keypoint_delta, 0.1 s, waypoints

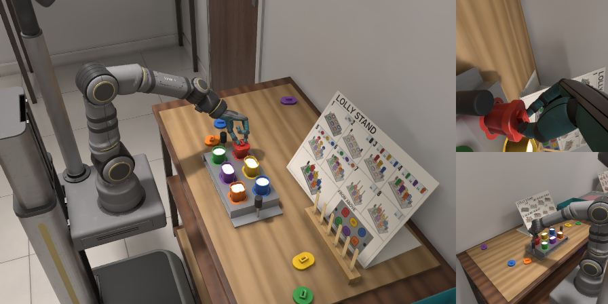R 38 933 1081, 22 86 -46, 94 -6 34, 4, tips 11 28 105, 14 51 105, 6 37 55. Base. Camera 1046, 0 67 74, 100 0 0

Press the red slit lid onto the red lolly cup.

R500500500504500502496500499t501506499i501495499m500500501 B500499500
